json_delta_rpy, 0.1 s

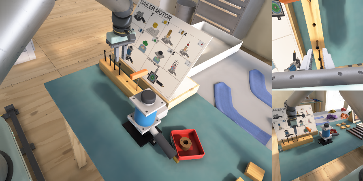R 615 219 971, 0 0 -100, -100 9 0, 24. Camera 200 -342 1474, 49 51 -71, 78 -62 9

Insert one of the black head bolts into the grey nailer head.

{"arm": {"position": {"x": -0.1, "y": 0.2, "z": -4.1}}}
